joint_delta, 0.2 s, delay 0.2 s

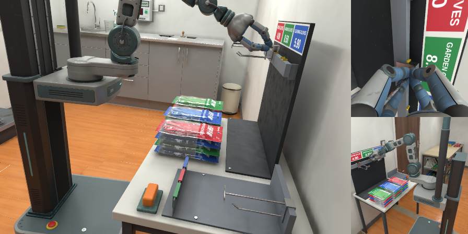R joints -2 -5 1 119 11 -2 50, 760 3 403, 88 -9 -47, 26 -72 64, 0, tips 0 -9 157, 8 0 157, 0 10 157, -11 0 157. Torso joints 574. Base. Camera 525 -979 489, -8 92 -38, 99 11 7

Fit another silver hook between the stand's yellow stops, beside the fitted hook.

R500501517523500461507500t499517490i489502494m497482490r523502484 B500500500
